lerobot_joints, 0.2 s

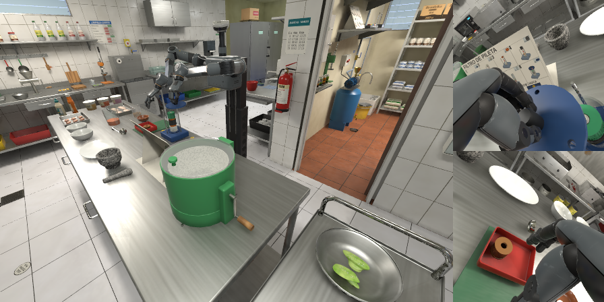R joints 98 87 -123 123 43 -44 91, 571 -286 195, -1 0 -100, 98 -17 -1, 96, tips 17 -10 123, 29 104 124, 6 104 124, -13 40 66. L joints 87 49 -81 117 58 -94 111, 563 39 288, 0 -1 -100, -91 -42 1, 19, tips 17 -28 123, 25 -64 125, 6 -63 124, -14 -43 56. Torso joints 789. Base. Camera 1234 1223 656, -60 -61 -51, -70 71 -3
{"right_j1.pos": 98.0, "right_j2.pos": 87.2, "right_j3.pos": -122.7, "right_j4.pos": 123.2, "right_j5.pos": 42.9, "right_j6.pos": -43.8, "right_j7.pos": 91.1, "right_grip.pos": 100, "right_thumb_x.pos": 16.9, "right_thumb_y.pos": -10.5, "right_thumb_z.pos": 122.7, "right_index_x.pos": 28.9, "right_index_y.pos": 104.1, "right_index_z.pos": 124.1, "right_middle_x.pos": 5.6, "right_middle_y.pos": 103.5, "right_middle_z.pos": 124.4, "right_ring_x.pos": -13.1, "right_ring_y.pos": 40.2, "right_ring_z.pos": 66.4, "left_j1.pos": 86.9, "left_j2.pos": 49.4, "left_j3.pos": -80.6, "left_j4.pos": 117.1, "left_j5.pos": 58.3, "left_j6.pos": -94.0, "left_j7.pos": 111.2, "left_grip.pos": 20, "left_thumb_x.pos": 16.6, "left_thumb_y.pos": -28.4, "left_thumb_z.pos": 123.2, "left_index_x.pos": 25.1, "left_index_y.pos": -64.4, "left_index_z.pos": 124.8, "left_middle_x.pos": 5.6, "left_middle_y.pos": -63.4, "left_middle_z.pos": 124.3, "left_ring_x.pos": -13.5, "left_ring_y.pos": -42.5, "left_ring_z.pos": 56.3, "t1.pos": 789.1, "forward.pos": 0.0, "left.pos": 0.0, "turn_left.pos": 0.0}

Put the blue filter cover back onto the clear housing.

{"right_j1.pos": 98.0, "right_j2.pos": 87.2, "right_j3.pos": -122.7, "right_j4.pos": 123.3, "right_j5.pos": 42.8, "right_j6.pos": -43.8, "right_j7.pos": 91.1, "right_grip.pos": 100, "right_thumb_x.pos": 16.9, "right_thumb_y.pos": -10.8, "right_thumb_z.pos": 122.5, "right_index_x.pos": 29.0, "right_index_y.pos": 104.3, "right_index_z.pos": 124.1, "right_middle_x.pos": 5.6, "right_middle_y.pos": 103.7, "right_middle_z.pos": 124.4, "right_ring_x.pos": -13.3, "right_ring_y.pos": 39.9, "right_ring_z.pos": 66.2, "left_j1.pos": 88.1, "left_j2.pos": 42.0, "left_j3.pos": -80.7, "left_j4.pos": 110.1, "left_j5.pos": 58.3, "left_j6.pos": -94.3, "left_j7.pos": 111.0, "left_grip.pos": 4, "left_thumb_x.pos": 19.7, "left_thumb_y.pos": -55.1, "left_thumb_z.pos": 113.3, "left_index_x.pos": 24.1, "left_index_y.pos": -50.2, "left_index_z.pos": 119.9, "left_middle_x.pos": 5.6, "left_middle_y.pos": -51.1, "left_middle_z.pos": 118.8, "left_ring_x.pos": -13.4, "left_ring_y.pos": -42.6, "left_ring_z.pos": 56.2, "t1.pos": 789.2, "forward.pos": 0.0, "left.pos": 0.0, "turn_left.pos": 0.0}
